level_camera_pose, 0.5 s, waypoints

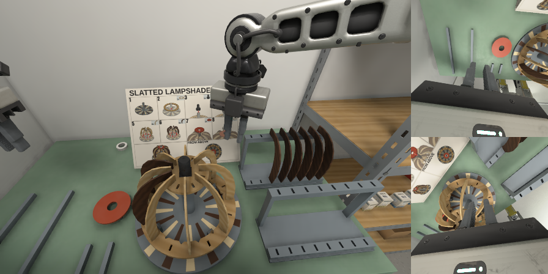R 69 250 323, 0 100 0, 91 0 -42, 20. L -406 235 271, 0 100 0, 100 0 -6, 18. Base. Head 2 38. Camera 506, 0 62 78, 100 0 0
R517563331500600500591500458020 L399559318500600500600500494018 B500500500 E500500

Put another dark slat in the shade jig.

R548566346500600500600500499020 L398559318
